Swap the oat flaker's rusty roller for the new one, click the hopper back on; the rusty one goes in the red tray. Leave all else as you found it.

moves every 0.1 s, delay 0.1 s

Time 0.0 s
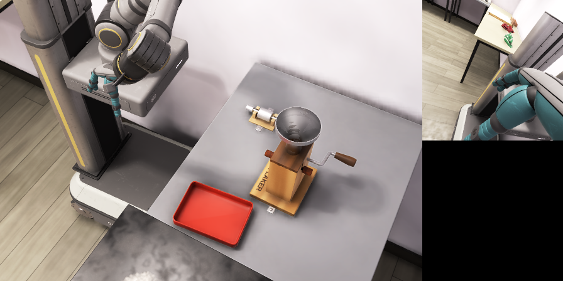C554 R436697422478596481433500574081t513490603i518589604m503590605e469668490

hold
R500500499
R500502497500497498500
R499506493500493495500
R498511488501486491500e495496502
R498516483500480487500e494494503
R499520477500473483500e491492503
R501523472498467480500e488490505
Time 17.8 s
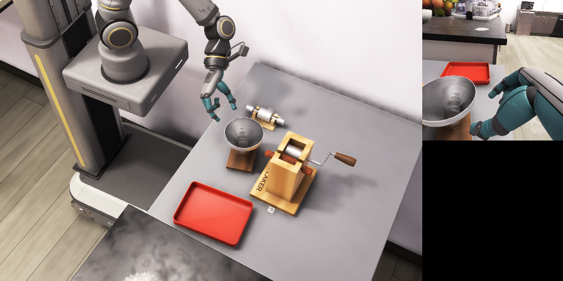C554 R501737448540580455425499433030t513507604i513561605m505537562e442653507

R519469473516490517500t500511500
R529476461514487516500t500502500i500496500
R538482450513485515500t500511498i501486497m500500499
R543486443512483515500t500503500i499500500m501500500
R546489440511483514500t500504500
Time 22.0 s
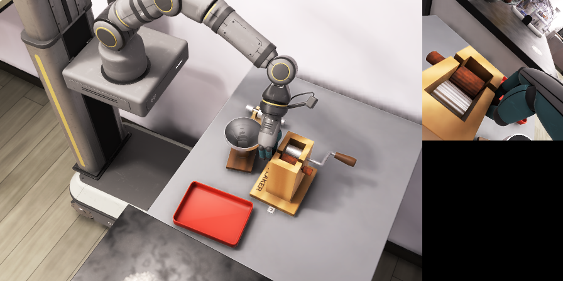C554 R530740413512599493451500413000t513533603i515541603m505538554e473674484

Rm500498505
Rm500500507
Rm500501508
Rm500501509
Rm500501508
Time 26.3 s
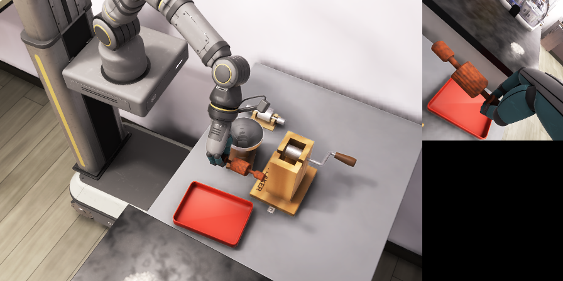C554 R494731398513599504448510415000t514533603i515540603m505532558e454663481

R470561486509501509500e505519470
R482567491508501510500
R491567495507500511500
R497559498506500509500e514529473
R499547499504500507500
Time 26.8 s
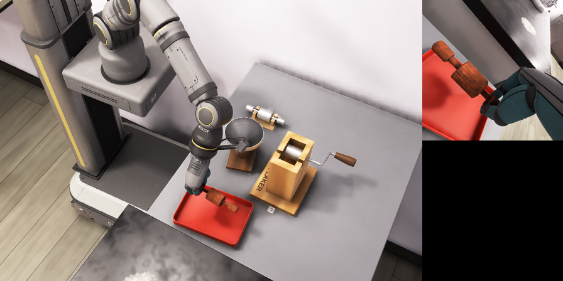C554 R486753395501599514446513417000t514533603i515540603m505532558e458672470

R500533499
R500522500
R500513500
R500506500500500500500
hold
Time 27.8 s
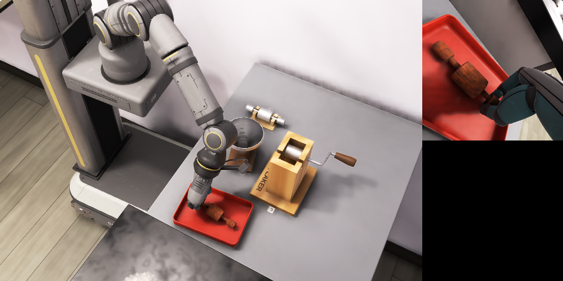C554 R486765395497598517446512417000t514532603i515541603m505533557e460677466

R500497500t500498500i500502500m499499501
Rt500498500i500502500
R500497500t500498500i499502500
Rt500494500i499508501m500501501
R500496500t500486500i498518501m501502502
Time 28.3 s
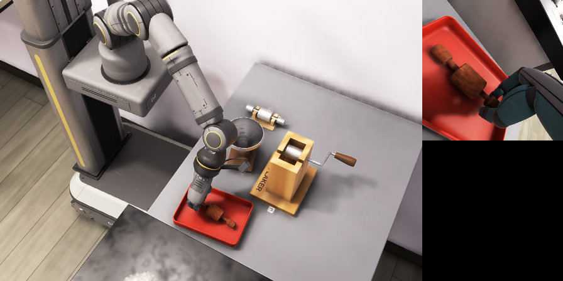C554 R486765395497598517446512417000t513528603i514545604m504532558e460676466

R500489500499500498500t499479500i498526501
R500479500498500496500t499479501i499525501
R499463500496500493500t500487501i500515501m500503503
R499449501494500491500t500495500i500506500
R499437502492500489500
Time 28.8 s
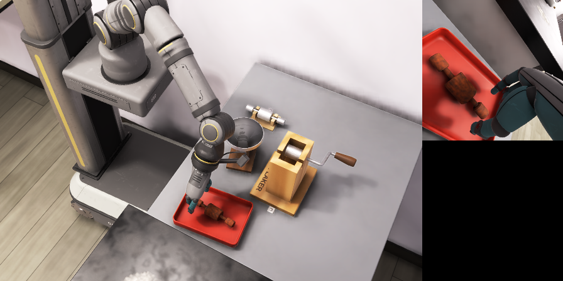C554 R486755395503599514446513417037t513506604i513574606m505536562e456671470

R499431505492500487500i500499500
R501429510491500487500
R505430517491500487500
R511436529492499489500
R516445540492499491500
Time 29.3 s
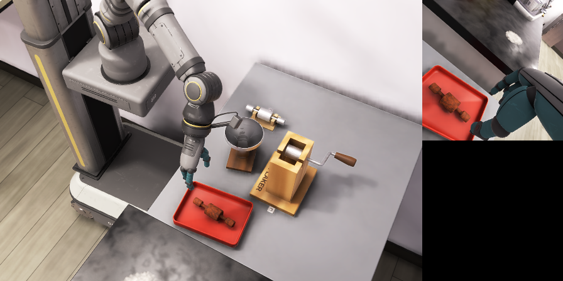C554 R488729399519598502449512415036t513506604i513573606m505537562e446659483

R522459552494499494500
R526473560495499497500
R529486564496499500500
R530496566497499502500
R531502566498500503500
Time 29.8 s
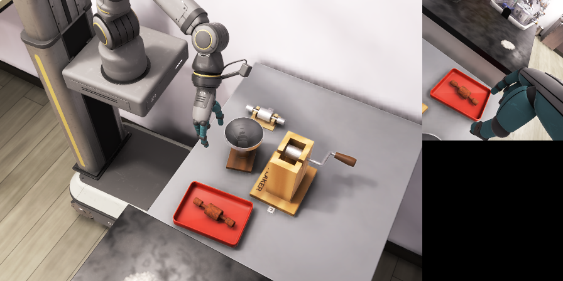C554 R498719423523597495450507413036t513506604i513573606m505537562e439653497

R531505567499500503500
R531507567499499504500
R530508567499499504500
R530512566499499504500
R530518565499499504500
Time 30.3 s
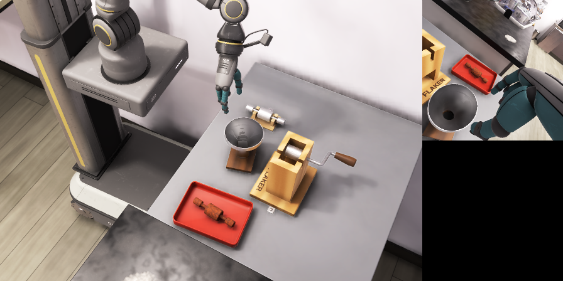C554 R509721446519598493451503413036t513506604i513573606m505537562e441653501

R528528560500499504500
R525538555500499504500
R521550545501500504500
R517558535501500504500
R512562525502500503500
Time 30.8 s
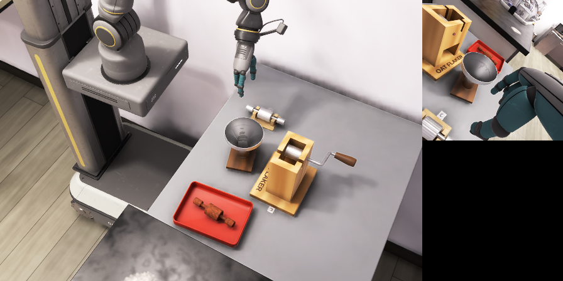C554 R518736467513599492451500413036t513506604i513573606m505537562e452656499

R508561516
R504551510502500502500
R502539506
R502523503
hold
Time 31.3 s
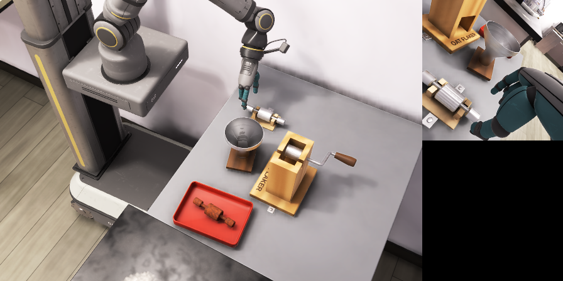C554 R520755471510599494451500413036t513506604i513573606m505537562e463662496

R500504500
hold
hold
hold
R502506499t500504501i500498500
R503513498499500499500t500506501i500496500
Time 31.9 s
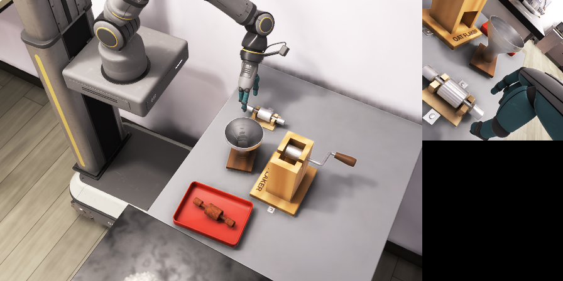C554 R520756472511599494451500413036t513506604i513573606m505537562e463662496

R504521498
R503524498i500496500
R502524499500500499500t500503500i500496500
R501521499t500503500i500495500
R500514499t500503500i500495500
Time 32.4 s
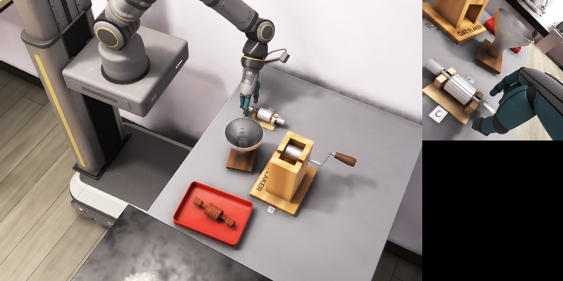C554 R521764471512599493451500413027t513512605i513567606m505537562e468666495

Rt499504500i500495500
Rt499504500i500494500
Rt500505500i500494500
Rt500505500i500494500
Rt500506500i500494500
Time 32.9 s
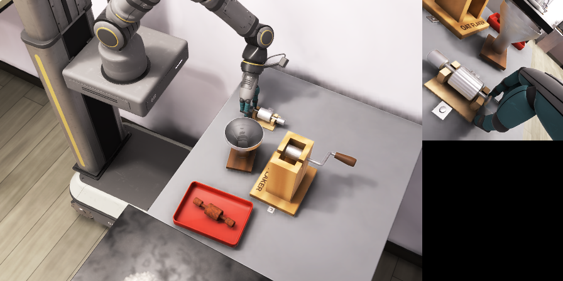C554 R521766471512599493451500413016t513518605i513558606m505537562e469667494

Rt500505500i500494500
Rt500506500i500494500
Rt500506500i501493500
Rt500506500i501493500
Rt500506500i501493500
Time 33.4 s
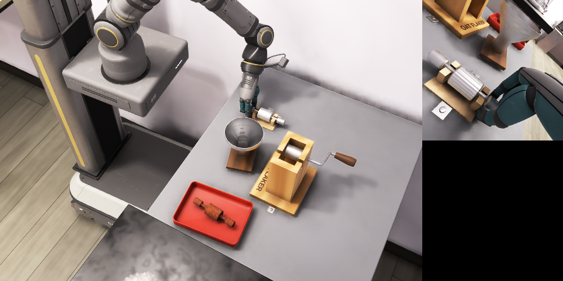C554 R521766471512599493451500413005t513526605i513550606m505537562e469667494

Rt500506499i501493499
Rt500506499
Rt501512496i502487495m500500499
Rt502523490i504477489m500500497
Rt504532483i506470481
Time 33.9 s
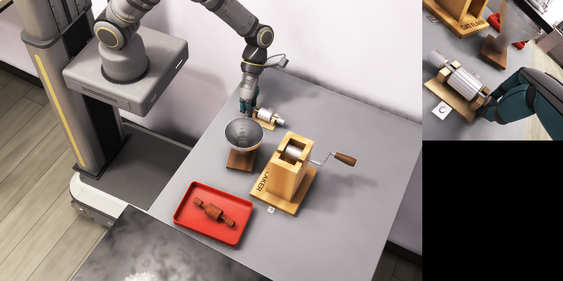C554 R521766471512599493451500413000t513530605i514545605m505537562e469667494

Ri506472482m500500497
Ri506474484m500500498
Rt504529485m500500498
Ri505476486m500500498
hold
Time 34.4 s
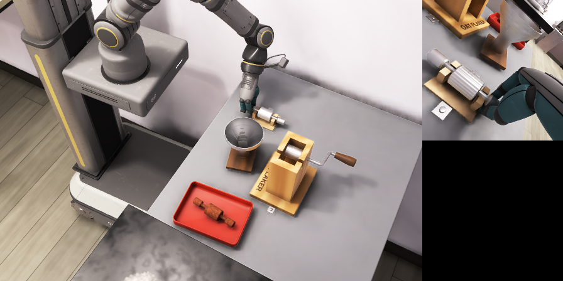C554 R521766471512599493451500413000t513533604i514541604m505538557e469667494

Ri505475485m500500498
hold
hold
Ri505476485m500498505
Rm500500507
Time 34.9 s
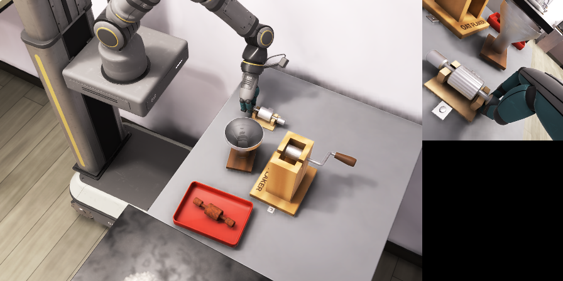C554 R521766471512599493451500413000t513533603i515541604m505538554e469667494

Rm500501508
Rm500502509
hold
hold
hold
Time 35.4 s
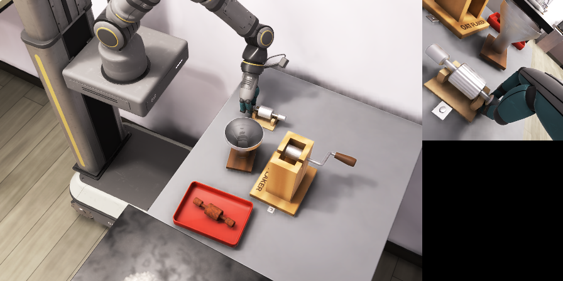C554 R521766471512599493451500413000t513533603i515541604m506538559e469667494

hold
hold
R500496500
R500492500
R500483499
R500473497
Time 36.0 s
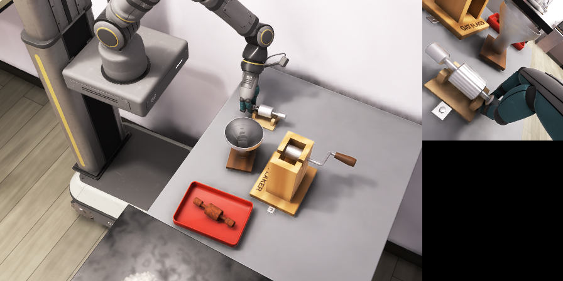C554 R521765471512599493451500413000t513533603i515541604m506538559e468666494

R500458494
R501445491
R501435488
R501431483
R503431476
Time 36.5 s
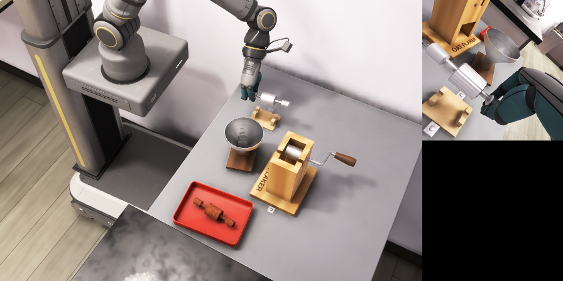C554 R522742467512599494451500413000t513533603i515541604m506538559e459660496

R504435466
R506445454
R507457443
R508472433
R509484428499500500500
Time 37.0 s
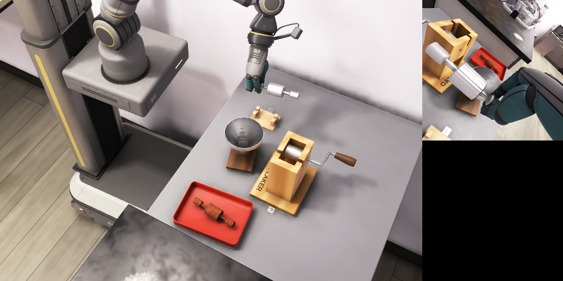C554 R524725451512599494451501413000t513533603i515541604m506538559e455659494

R510493425
R510498425
R509502427
R508506433
R507509446
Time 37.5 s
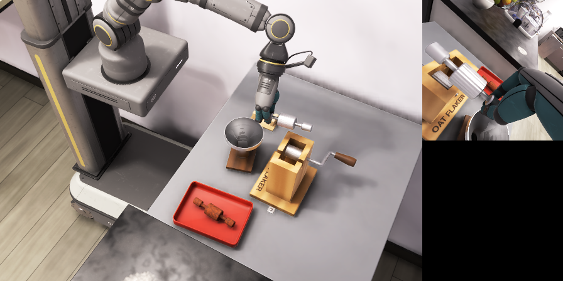C554 R528724423511599494451500413000t513533603i515541604m506538559e463666483

R505510461
R503507477
hold
hold
R500500498
